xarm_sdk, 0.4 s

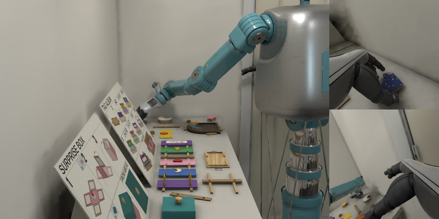R 332 40 228, 11 93 -35, 97 -3 24, 96, tips 15 -12 123, 21 106 124, 4 106 125. L 563 521 24, 49 35 -80, 55 -83 -3, 45, tips 15 -6 124, 15 -88 126, 6 -44 74. Base. Camera -1290 1220 552, 88 -40 -24, -42 -91 -2
right.set_servo_cartesian([332.3, 40.5, 227.5, 145.5, -65.1, 120.2])
right.set_gripper_position(850)
right.move_thumb(15.0, -12.0, 123.1)
right.move_index(21.2, 105.6, 124.2)
right.move_middle(4.0, 106.3, 125.3)
left.set_servo_cartesian([562.8, 520.5, 23.9, -178.0, -37.0, 32.2])
left.set_gripper_position(399)
left.move_thumb(15.0, -5.7, 124.3)
left.move_index(15.3, -87.6, 125.7)
left.move_middle(6.5, -43.9, 73.8)
base.move(0.0, 0.0, 0.0)

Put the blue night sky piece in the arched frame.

right.set_servo_cartesian([332.5, 40.4, 227.8, 145.5, -65.1, 120.2])
left.set_servo_cartesian([563.0, 521.8, 18.2, -178.0, -37.1, 32.2])
left.set_gripper_position(403)
left.move_thumb(14.8, -5.2, 124.3)
left.move_index(15.4, -87.8, 125.7)
left.move_middle(6.5, -44.1, 73.1)
base.move(-0.3, 0.0, 0.0)
